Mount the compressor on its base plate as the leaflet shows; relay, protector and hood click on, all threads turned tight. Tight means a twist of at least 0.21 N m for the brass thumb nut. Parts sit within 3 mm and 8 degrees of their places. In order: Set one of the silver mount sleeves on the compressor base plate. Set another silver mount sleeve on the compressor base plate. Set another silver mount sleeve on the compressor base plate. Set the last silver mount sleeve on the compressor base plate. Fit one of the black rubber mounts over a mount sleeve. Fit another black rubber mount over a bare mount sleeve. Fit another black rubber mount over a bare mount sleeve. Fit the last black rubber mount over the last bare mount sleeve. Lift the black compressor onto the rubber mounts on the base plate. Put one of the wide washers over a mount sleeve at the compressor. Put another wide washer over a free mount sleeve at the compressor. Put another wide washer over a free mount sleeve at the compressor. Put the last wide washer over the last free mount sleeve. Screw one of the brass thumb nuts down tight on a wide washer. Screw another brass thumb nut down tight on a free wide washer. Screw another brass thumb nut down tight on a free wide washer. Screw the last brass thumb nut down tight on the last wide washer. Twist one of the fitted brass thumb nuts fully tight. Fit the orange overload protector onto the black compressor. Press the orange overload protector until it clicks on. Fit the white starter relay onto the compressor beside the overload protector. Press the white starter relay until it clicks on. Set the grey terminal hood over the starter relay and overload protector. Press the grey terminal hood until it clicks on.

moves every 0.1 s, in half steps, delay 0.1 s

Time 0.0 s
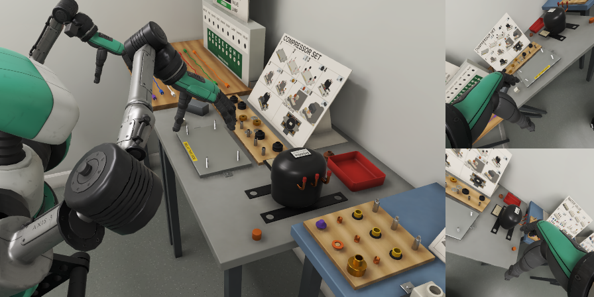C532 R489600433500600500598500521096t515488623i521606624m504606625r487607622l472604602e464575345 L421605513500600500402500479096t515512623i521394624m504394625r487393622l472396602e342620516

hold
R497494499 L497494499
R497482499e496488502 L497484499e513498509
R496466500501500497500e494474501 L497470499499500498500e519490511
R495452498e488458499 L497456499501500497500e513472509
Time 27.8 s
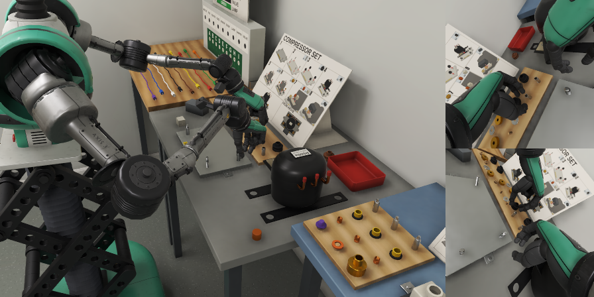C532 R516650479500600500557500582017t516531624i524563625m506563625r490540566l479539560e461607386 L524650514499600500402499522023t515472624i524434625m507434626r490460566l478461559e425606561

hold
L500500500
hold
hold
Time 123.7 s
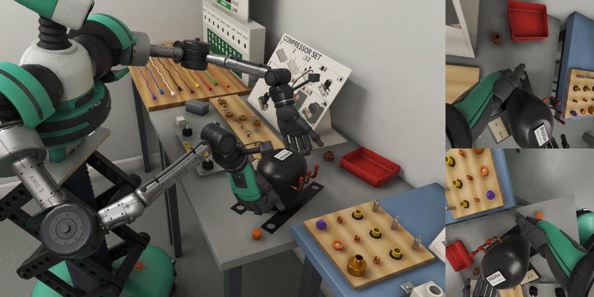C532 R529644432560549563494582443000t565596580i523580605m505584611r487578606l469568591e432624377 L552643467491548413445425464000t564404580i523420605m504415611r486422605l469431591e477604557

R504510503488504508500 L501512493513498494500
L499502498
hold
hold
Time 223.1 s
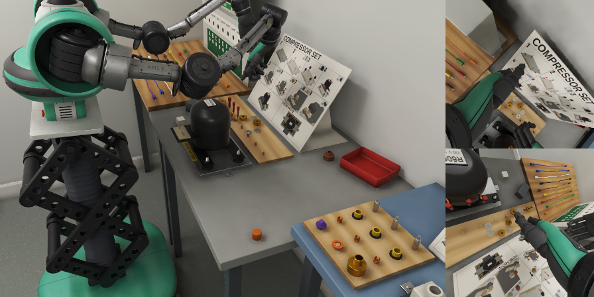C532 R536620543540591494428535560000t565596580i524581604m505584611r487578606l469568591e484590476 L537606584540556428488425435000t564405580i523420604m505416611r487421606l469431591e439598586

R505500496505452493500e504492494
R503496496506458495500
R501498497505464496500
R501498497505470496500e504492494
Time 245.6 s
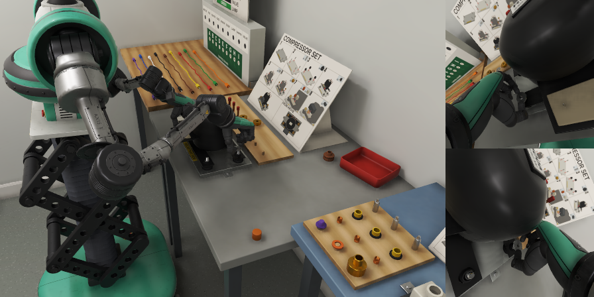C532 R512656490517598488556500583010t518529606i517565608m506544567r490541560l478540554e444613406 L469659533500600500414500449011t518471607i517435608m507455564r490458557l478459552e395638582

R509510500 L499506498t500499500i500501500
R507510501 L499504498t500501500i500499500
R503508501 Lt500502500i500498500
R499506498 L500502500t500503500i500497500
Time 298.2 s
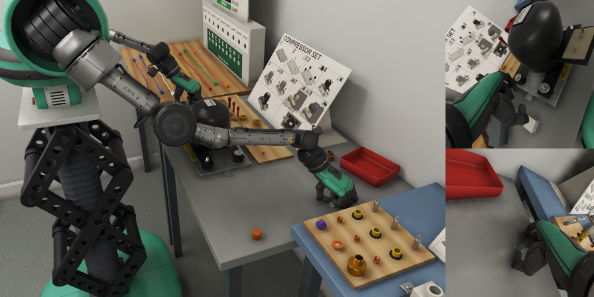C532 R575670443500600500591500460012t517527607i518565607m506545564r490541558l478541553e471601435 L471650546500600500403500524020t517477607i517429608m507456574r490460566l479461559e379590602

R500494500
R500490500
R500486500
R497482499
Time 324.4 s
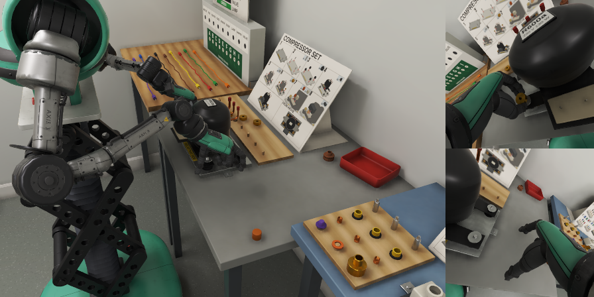C532 R497650460500600500598500519096t515488623i523602626m506606625r490540566l479539560e413607393 L469651531500600500414500449020t515469624i523435625m507434625r490457556l478458551e388611580

L501508506
L503508505
L501506502
L499506498
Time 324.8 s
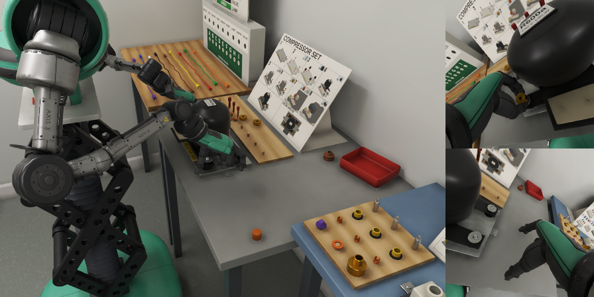C532 R497650460500600500598500519096t515488623i523602626m506606625r490540566l479539560e413607393 L469653531500600500414500449020t515470624i523435625m507434625r490457556l478458551e388611580

hold
hold
hold
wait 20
L499500498500534500500
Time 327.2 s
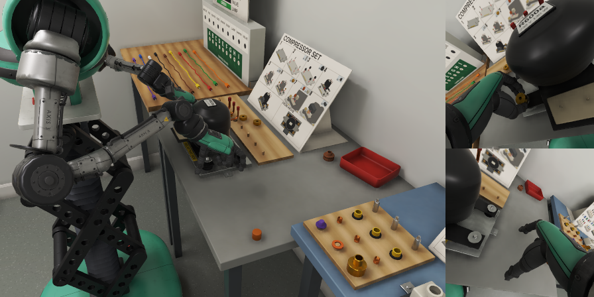C532 R497650460500600500598500519096t515488623i523602626m506606625r490540566l479539560e413607393 L469653531500600500414500449020t515469624i523435625m507434625r490457556l478458551e387611580

L499502498500562500500t503476491i499511496m499514494
L498500501500556500500t501492498i500504499m499505499
L498500501498530501500t500501500i500499500m500499500
L500500500t499501500i499499500
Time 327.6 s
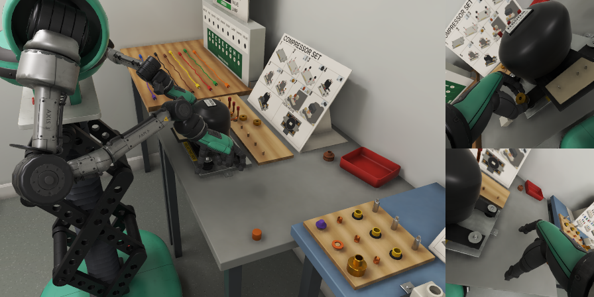C532 R497650460500600500598500519096t515488623i523602626m506606625r490540566l479539560e413607393 L469653532500600501402500478021t516470624i524435625m506433625r490457556l478458551e385606588

L501500502500498500500t499502500i499498500m501498500e503494507
L502498504500476500500t500502500i500498500m500498500
L502498504500454500500t500503500i500497500m500497500
L501498502499442498500t500503500i500497500m500498500
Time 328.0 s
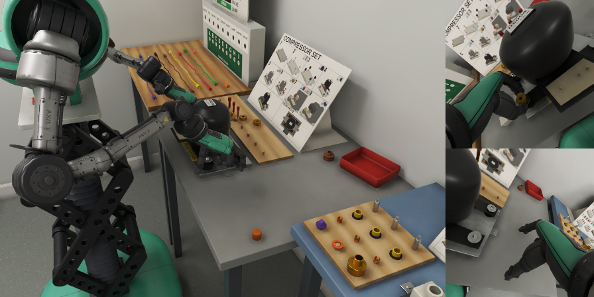C532 R497650460500600500598500519096t515488623i523602626m506606625r490540566l479539560e413607393 L469653532500600500405500470027t515473625i523432625m507431625r490457556l478458551e386605588

L500500500500444500500t500502500i500499500m500501500
L505502502502462499500t500502500i500501500r500500503l500500502
L510502506i500501500m500501500r500503506l500501503
L507502523r500501504l501503504
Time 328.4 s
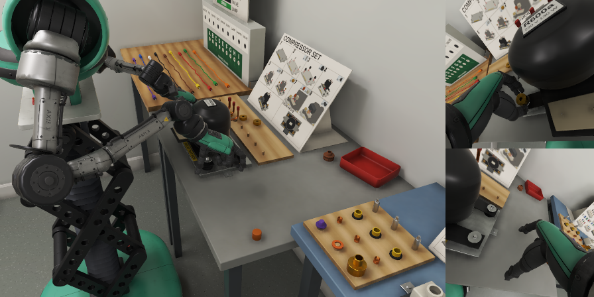C532 R497650459500600500598500519096t515488623i523602626m506606625r490540566l479539560e413607393 L470654532500600500419500441031t515477625i523431625m507431625r490458559l478459553e388612578

L503500539l501502505
L514500542r500500502
L531500532500500500500t500494499
L544498512t501493499r500500502e529496500
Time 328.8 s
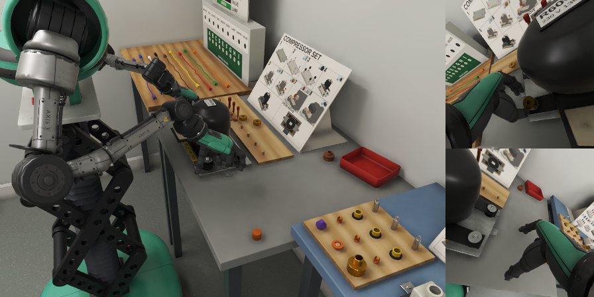C532 R497650460500600500598500519096t515488623i523602626m506606625r490540566l479539560e413607393 L472654539500600500419500441036t512481625i523431625m507430625r490459562l478461558e387610581

R502500499 L544498490t503492499r500500502
L534498468t506493499r500501501
L513500454t508497500r500501501
L489500454t507502501
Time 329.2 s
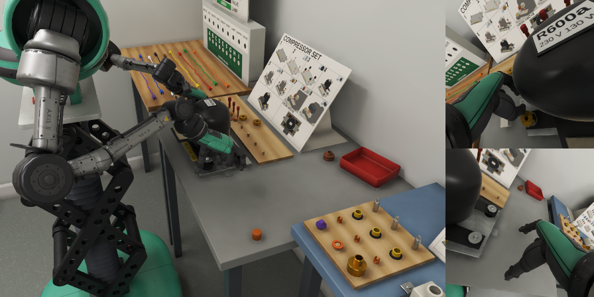C532 R497650460500600500598500519096t515488623i523602626m506606625r490540566l479539560e413607393 L478654537500600500419500441024t512470623i523431625m507430625r490459564l478461558e393610579

L468500465t505505501
L456502488t502506501
L457502512t499507501
L471500532t497506501
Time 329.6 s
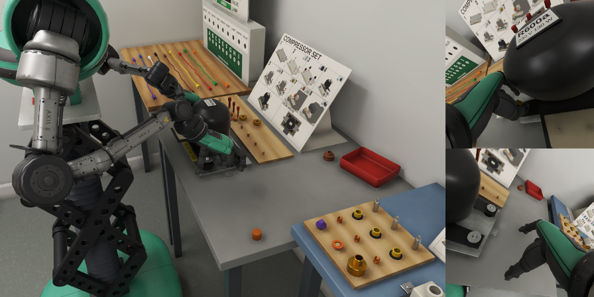C532 R497650459500600500598500519096t515488623i523602626m506606625r490540566l479539560e413607393 L472654531500600500419500441028t521474624i523431625m507430625r490460564l478461558e392612576

L489500543t493504501
L512500543t492499500e498484528
L532500534t493495500
L544500514t496492499
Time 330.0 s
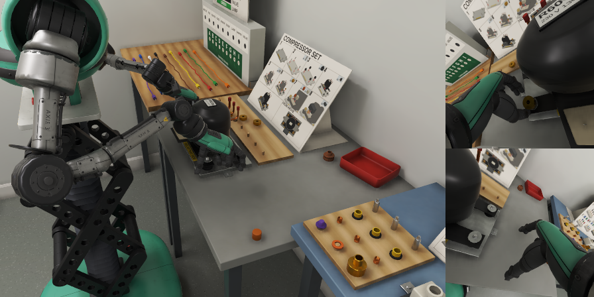C532 R497650459500600500598500519096t515488623i523602626m506606625r490540566l479539560e413607393 L471654538500600500419500441038t514484625i523431625m507430625r490460564l478461558e387610581

L546498489t500491499
L534496468t504491499
L516496455t509494500
L489500454t509500501
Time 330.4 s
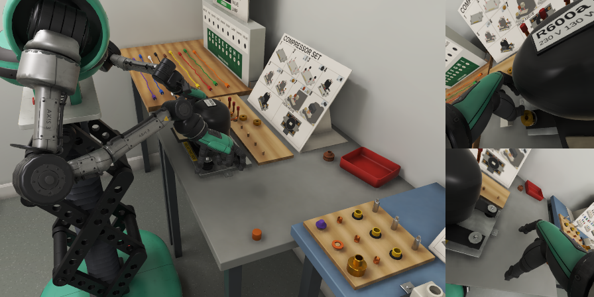C532 R497650460500600500598500519096t515488623i523602626m506606625r490540566l479539560e413608393 L478654536500600500419500441023t510468622i523431625m507430625r490460564l478461558e394611578

L469502464t508506502
L457502485t505509502
L456502510t500512502
L468502531t497510501
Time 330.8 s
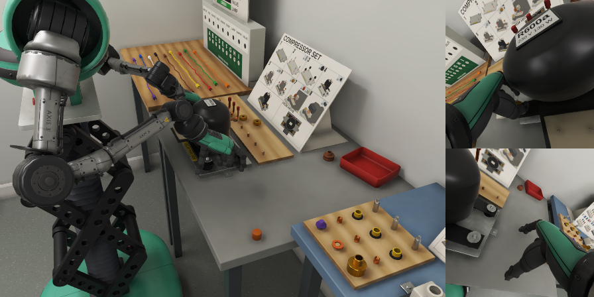C532 R497650459500600500598500519096t515488623i523602626m506606625r490540566l479539560e413608393 L473654531500600500419500441025t522471624i523431625m507430625r490460564l478461558e392613576

L488502544t493507501e479480535
L512502543t492502500
L532500534t493497499
L542500513t495493499
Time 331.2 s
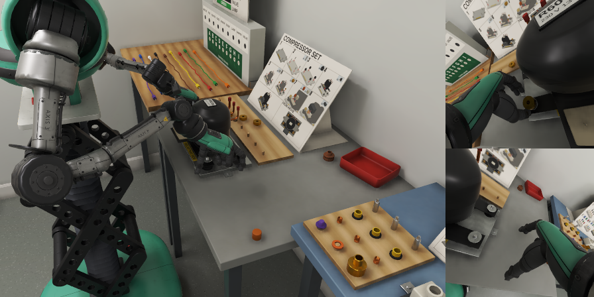C532 R497650460500600500598500519096t515488623i523602626m506606625r490540566l479539560e413607393 L472655539500600500419500441040t513486625i523431625m507430625r490460564l478461558e388609582

L545498492t499490499
L534496470t504490500
L519496456t510491500
L493498452t512498501
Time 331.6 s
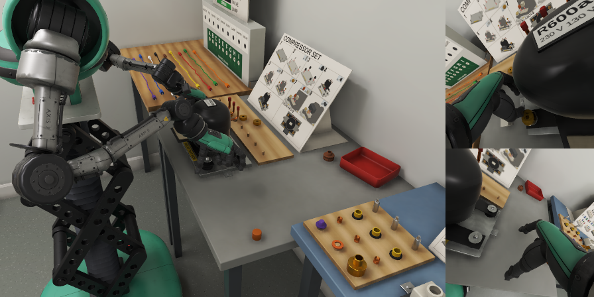C532 R497650460500600500598500519096t515488623i523602626m506606625r490540566l479539560e413607393 L478654537500600500419500441026t506471623i523431625m507430625r490460564l478461558e392610579

L470502461t511505502
L456502483t506509502
L455502508t501511502e471494523
L468502531t497510501
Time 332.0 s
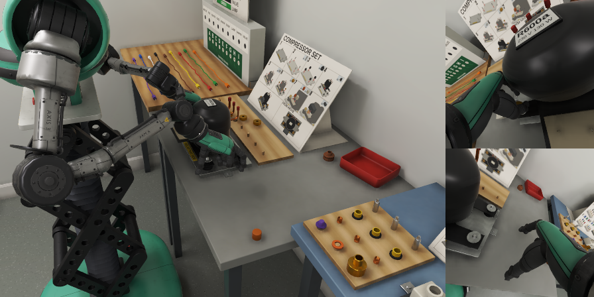C532 R497650459500600500598500519096t515488623i523602626m506606625r490540566l479539560e413607393 L473654531500600500419500441025t522471624i523431625m507430625r490460564l478461558e392612576

L488502544t494507501
L512502543t492502500
L532500534t492496500
L544498514t495492499
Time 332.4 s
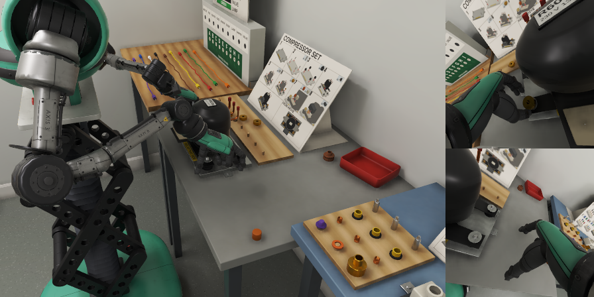C532 R497650460500600500598500519096t515488623i523602626m506606625r490540566l479539560e413608393 L471655538500600500419500441041t516486625i523431625m507430625r490460564l478461558e387610582

L545498492t499490499
L534498470t504489499
L516498455t509492500
L492500451t511498501
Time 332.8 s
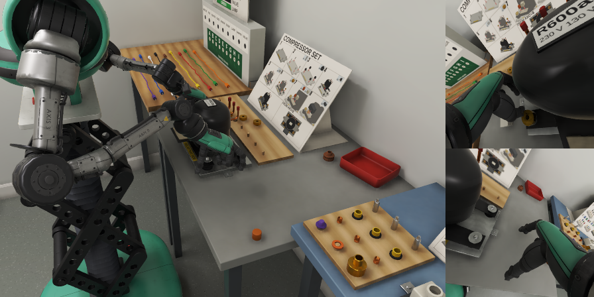C532 R497650460500600500598500519096t515488623i523602626m506606625r490540566l479539560e413608393 L478654537500600500419500441025t507471623i523431625m507430625r490460564l478461558e392611579

L470502461t510505502e496506491
L457502485t506509502
L456500510t501511502
L469500533t497509501
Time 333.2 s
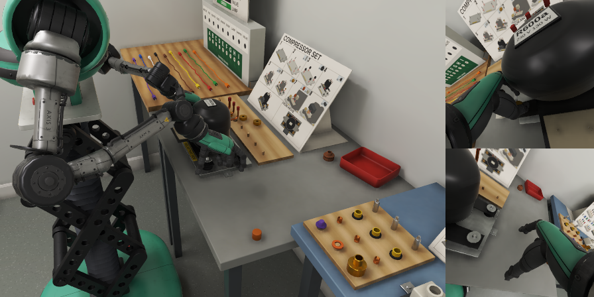C532 R497650459500600500598500519096t515488623i523602626m506606625r490540566l479539560e413607393 L473654531500600500419500441027t522472624i523431625m507430625r490460564l478461558e392612577

L488502544t494505501
L512502543t493501500
L532500534t493496500
L544498514t496493499
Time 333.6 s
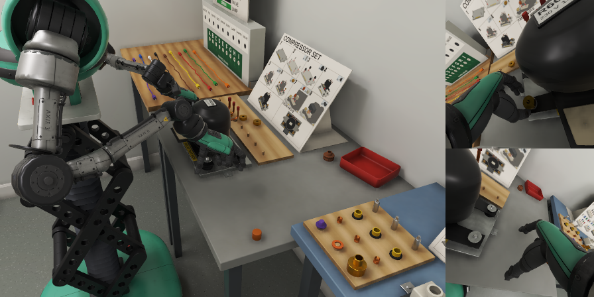C532 R497650459500600500598500519096t515488623i523602626m506606625r490540566l479539560e413607393 L471655538500600500419500441040t515485625i523431625m507430625r490460564l478461558e387610582

L547498491t500490499
L534496468t504490499
L518496454t510491500
L496498451t515494501e514510478
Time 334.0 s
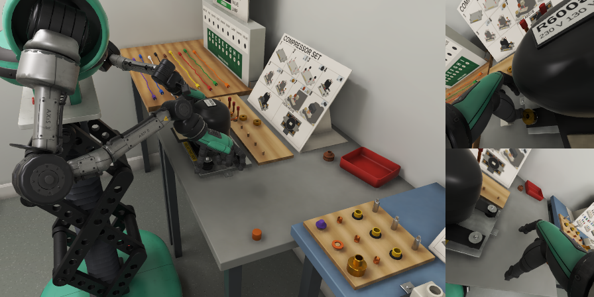C532 R497650460500600500598500519096t515488623i523602626m506606625r490540566l479539560e413607393 L477655538499600501419500441029t501475622i523431625m507430625r490460564l478461558e392611579

L476500454t519500502e499508489
L461502470t520508503
L456506492t515518504
L466506499t510526507
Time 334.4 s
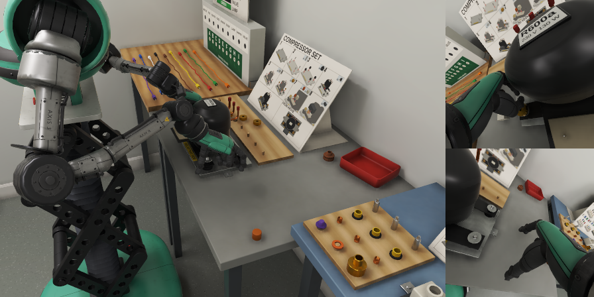C532 R497650460500600500598500519096t515488623i523602626m506606625r490540566l479539560e413608393 L474654533501600501419501441007t519452617i523431625m507430625r490460564l478461558e392612578

L477504493t504534509
Lt499540509
R496498497500500500500 L484504485t496546509
Lt494551508
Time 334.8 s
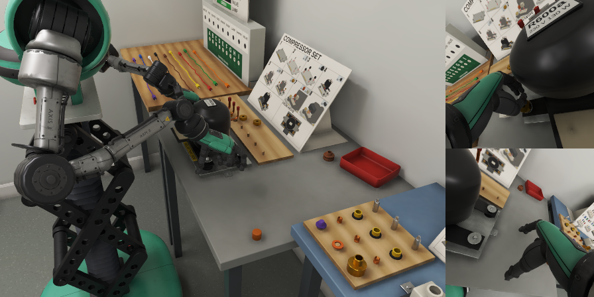C532 R497650460500600500598500519096t515488623i523602626m506606625r490540566l479539560e413608393 L472654534501600501420501440006t526452616i523431625m507430625r490460564l478461558e390611579

Lt492556507
Lt490557505
Lt488556504
Lt487555503
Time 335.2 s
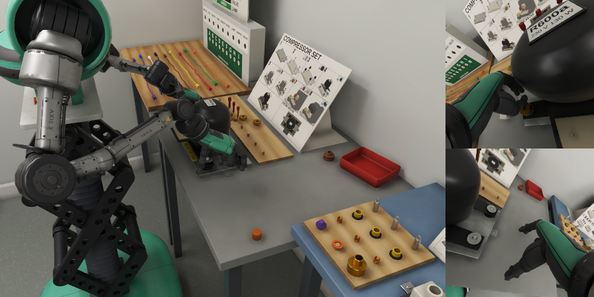C532 R498650460500600500598500519096t515488623i523602626m506606625r490540566l479539560e414608393 L474653535502600501420502440011t525457619i523431625m507430625r490460564l478461558e390611579

Lt486553503
hold
R494496496 Lt486553502
Lt485553502
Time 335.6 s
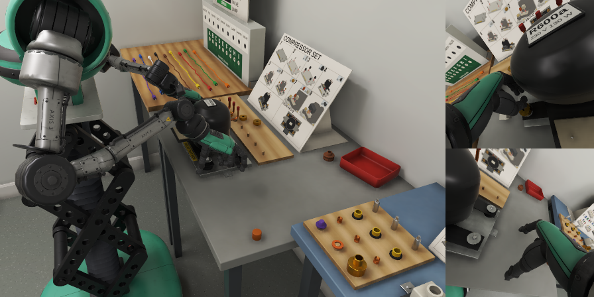C532 R498651460499600500598501519096t515488623i523602626m506606625r490540566l479539560e413608393 L474653535502600501420502440012t523457620i523431625m507430625r490460564l478461558e391611579

Lt484552502
Lt483552502
Lt482551502
Lt482551502
L469510486t481550502
hold
Lt481549502
Lt480549502
Lt480548502
